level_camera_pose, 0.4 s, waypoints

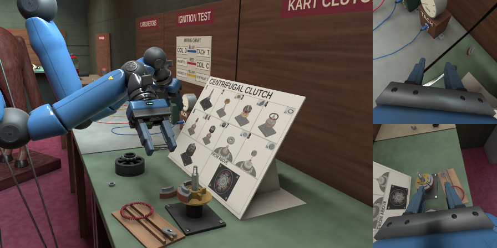R -55 239 704, 37 67 -65, -87 0 -49, 46. L -43 239 1188, 27 80 53, 89 0 -45, 46. Base. Camera 1234, 0 25 97, 100 -2 0
R486560426537567435413500451046 L489560547527580553589500455046 B500500500

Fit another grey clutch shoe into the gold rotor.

R490582440533570437411500454046
